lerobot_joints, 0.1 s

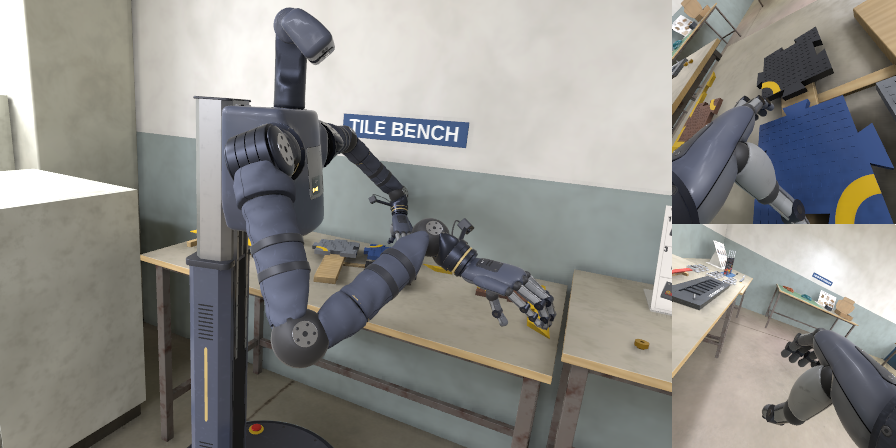R joints 23 28 -34 121 -15 -85 70, 575 -200 184, 50 2 -87, 76 -48 43, 70, tips 15 4 124, 21 89 125, 4 89 126, -12 89 121, -28 91 108. L joints 53 93 -97 70 151 -67 -121, 283 585 39, -5 -3 -100, -35 94 -2, 96, tips 15 37 106, 21 -130 107, 4 -130 108, -12 -130 104, -31 -125 83. Torso joints 690. Base. Camera 380 -1031 530, -19 95 -24, 98 21 6
{"right_j1.pos": 23.2, "right_j2.pos": 28.0, "right_j3.pos": -34.0, "right_j4.pos": 121.0, "right_j5.pos": -15.2, "right_j6.pos": -85.2, "right_j7.pos": 70.5, "right_grip.pos": 73, "right_thumb_x.pos": 14.8, "right_thumb_y.pos": 4.2, "right_thumb_z.pos": 124.4, "right_index_x.pos": 20.6, "right_index_y.pos": 88.9, "right_index_z.pos": 125.3, "right_middle_x.pos": 4.1, "right_middle_y.pos": 89.0, "right_middle_z.pos": 125.5, "right_ring_x.pos": -12.4, "right_ring_y.pos": 89.4, "right_ring_z.pos": 121.5, "right_little_x.pos": -27.7, "right_little_y.pos": 91.2, "right_little_z.pos": 108.3, "left_j1.pos": 52.8, "left_j2.pos": 92.8, "left_j3.pos": -97.2, "left_j4.pos": 69.9, "left_j5.pos": 151.1, "left_j6.pos": -66.7, "left_j7.pos": -121.2, "left_grip.pos": 100, "left_thumb_x.pos": 15.2, "left_thumb_y.pos": 36.8, "left_thumb_z.pos": 105.9, "left_index_x.pos": 21.1, "left_index_y.pos": -129.8, "left_index_z.pos": 107.1, "left_middle_x.pos": 3.9, "left_middle_y.pos": -129.9, "left_middle_z.pos": 107.7, "left_ring_x.pos": -12.4, "left_ring_y.pos": -130.4, "left_ring_z.pos": 104.4, "left_little_x.pos": -30.7, "left_little_y.pos": -125.1, "left_little_z.pos": 83.3, "t1.pos": 690.4, "forward.pos": 0.0, "left.pos": 0.0, "turn_left.pos": 0.0}

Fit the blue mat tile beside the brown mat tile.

{"right_j1.pos": 23.2, "right_j2.pos": 28.0, "right_j3.pos": -34.0, "right_j4.pos": 121.0, "right_j5.pos": -15.2, "right_j6.pos": -85.2, "right_j7.pos": 70.5, "right_grip.pos": 73, "right_thumb_x.pos": 14.9, "right_thumb_y.pos": 4.2, "right_thumb_z.pos": 124.4, "right_index_x.pos": 20.5, "right_index_y.pos": 89.1, "right_index_z.pos": 125.3, "right_middle_x.pos": 4.1, "right_middle_y.pos": 89.2, "right_middle_z.pos": 125.5, "right_ring_x.pos": -12.4, "right_ring_y.pos": 89.6, "right_ring_z.pos": 121.5, "right_little_x.pos": -27.6, "right_little_y.pos": 90.5, "right_little_z.pos": 108.2, "left_j1.pos": 51.8, "left_j2.pos": 91.3, "left_j3.pos": -98.1, "left_j4.pos": 68.4, "left_j5.pos": 152.6, "left_j6.pos": -65.8, "left_j7.pos": -122.8, "left_grip.pos": 100, "left_thumb_x.pos": 15.2, "left_thumb_y.pos": 36.9, "left_thumb_z.pos": 105.8, "left_index_x.pos": 21.2, "left_index_y.pos": -130.1, "left_index_z.pos": 106.5, "left_middle_x.pos": 3.9, "left_middle_y.pos": -129.9, "left_middle_z.pos": 107.7, "left_ring_x.pos": -12.5, "left_ring_y.pos": -130.5, "left_ring_z.pos": 104.3, "left_little_x.pos": -29.8, "left_little_y.pos": -124.9, "left_little_z.pos": 83.9, "t1.pos": 690.4, "forward.pos": 0.0, "left.pos": 0.0, "turn_left.pos": 0.0}
